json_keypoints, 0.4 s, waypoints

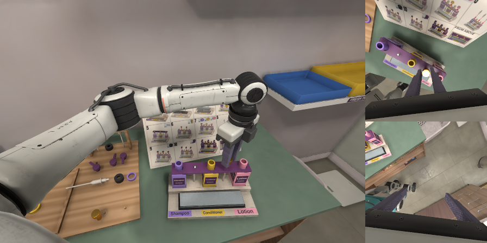R 297 -412 387, 0 0 -100, 0 -100 0, 128. L 513 45 162, 0 0 -100, 92 -40 0, 29. Base. Head 26 38. Camera 148 38 582, 71 34 -62, 44 -90 0
{"right": {"points": [297.0, -412.1, 506.9, 297.0, -338.1, 386.9, 297.0, -486.1, 386.8]}, "left": {"points": [512.4, 44.9, 282.1, 535.0, 35.1, 162.2, 490.3, 54.4, 162.0]}, "base": [0.0, 0.0, 0.000], "head": [0.453, 0.663]}

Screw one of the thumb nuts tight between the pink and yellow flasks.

{"right": {"points": [297.1, -412.1, 506.7, 297.0, -338.0, 386.7, 297.1, -486.0, 386.6]}, "left": {"points": [512.3, 44.8, 281.2, 536.7, 46.5, 161.2, 488.1, 43.1, 161.2]}}
